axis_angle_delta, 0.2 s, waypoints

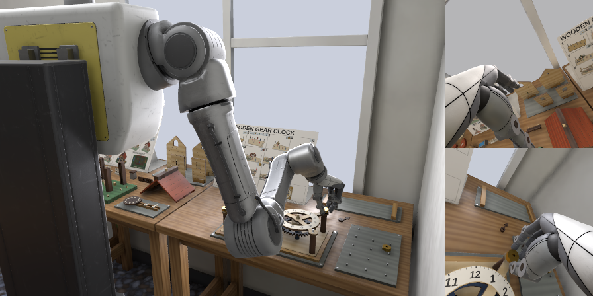R 485 -500 95, 4 -4 -100, 77 -63 6, 15, tips 16 34 134, 27 71 136, 6 60 132, -11 46 60. L 649 200 370, 0 0 -100, -100 0 0, 104, tips 9 10 133, 25 -112 135, 7 -113 135, -11 -113 131. Base. Camera -565 -525 607, 90 32 -29, 33 -94 -2

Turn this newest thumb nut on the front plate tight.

right position: 0.4 0.7 0.0; rotation: 0.75 -0.62 0.24 0.9; gripper: 2.5; thumb: -0.1 -0.7 0.0; index: -0.1 0.5 -0.1; middle: 0.0 0.9 0.1; ring: 0.0 -0.1 0.3
left position: 0.0 0.2 0.0; rotation: -0.96 -0.28 0.04 0.1
base: 0.0 0.0 0.0
